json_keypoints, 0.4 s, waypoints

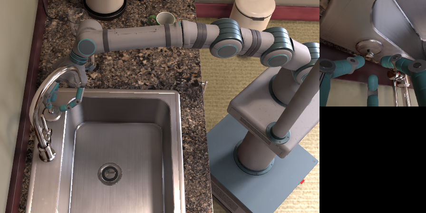R 535 719 975, -3 63 -78, -88 35 31, 37, tips 0 -29 179, 24 14 179, -25 14 178. Camera -185 1059 2274, 31 -40 -86, -70 -71 7
{"arm": {"points": [538.0, 644.3, 1068.3, 559.9, 709.5, 966.0, 509.5, 729.3, 983.7], "thumb": [0.0, -28.5, 178.6], "index": [24.1, 14.2, 178.5], "middle": [-24.5, 14.2, 178.5]}}

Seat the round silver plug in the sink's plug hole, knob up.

{"arm": {"points": [544.2, 663.8, 1039.5, 562.9, 730.7, 938.6, 519.3, 747.9, 953.9], "thumb": [0.0, -24.6, 178.6], "index": [20.3, 12.3, 178.6], "middle": [-20.6, 12.2, 178.5]}}
